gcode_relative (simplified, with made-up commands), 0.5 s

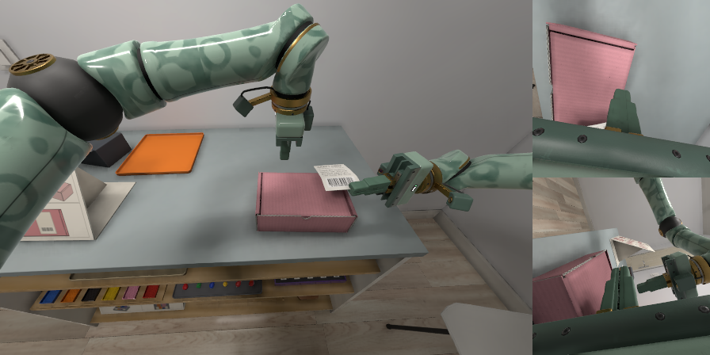R 470 -163 136, -22 97 -7, 3 8 100, 0. L 557 -19 153, 14 0 -99, 99 4 14, 0. Base. Head 3 44. Camera 216 5 407, 71 4 -70, 6 -100 0

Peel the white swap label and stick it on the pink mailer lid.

T1 G91 G1 X-2.3 Y39.3 Z-13.0 A-1.1 B4.2 C-0.6 S0.0
